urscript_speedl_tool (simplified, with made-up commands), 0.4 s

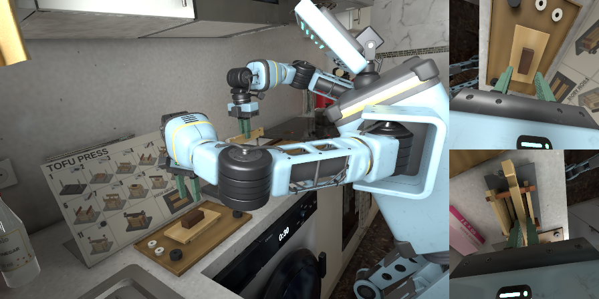R 50 249 980, 1 100 1, 69 0 -73, 11. L -141 342 712, 1 100 0, -80 1 60, 46. Base. Camera 459, -3 29 96, 99 11 0

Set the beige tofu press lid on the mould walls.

right: speedl(in_tool([-0.054, 0.042, 0.141, 0.00, -0.01, 0.05]), a=5)
right: rq_move(255)
left: speedl(in_tool([0.000, 0.000, 0.000, 0.00, 0.00, 0.00]), a=5)
left: rq_move(148)
set_base([0.000, 0.000, 0.000])
